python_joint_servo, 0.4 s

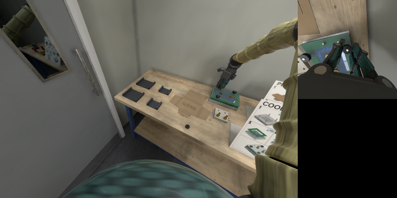R joints 129 24 -10 72 -8 -54 129, 844 -589 82, 1 0 -100, 50 -87 0, 25. Torso joints 595. Base. Camera 133 2 597, 72 3 -70, 4 -100 0
arm.servo_j([2.259, 0.423, -0.178, 1.250, -0.139, -0.938, 2.260])
arm.gripper.move(0.025)
torso.move(0.595)
base.move(0.000, 0.000, 0.000)

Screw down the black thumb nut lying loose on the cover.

arm.servo_j([2.261, 0.444, -0.143, 1.246, -0.202, -0.951, 2.131])
arm.gripper.move(0.035)
